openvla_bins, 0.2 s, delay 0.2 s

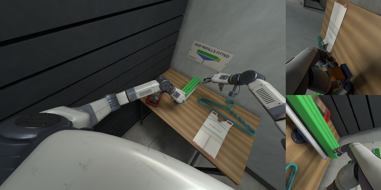R 504 -69 689, 28 29 92, -73 -55 40, 96, tips 15 -12 123, 24 106 124, 6 107 125, -10 40 66, -22 39 60. L 257 30 696, 40 11 91, -68 -62 38, 33, tips 20 -25 126, 26 -73 126, 3 -72 124, -10 -40 66, -22 -39 60. Base. Camera 707, 0 -59 -81

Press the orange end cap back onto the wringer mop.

128 128 128 128 128 128 255 128 128 128 128 128 128 128 128 128 128 128 128 128 128 128 128 132 134 126 125 122 48 128 128 128 128 128 128 128 128 128 128 128 128 128 128 128 128 128 128
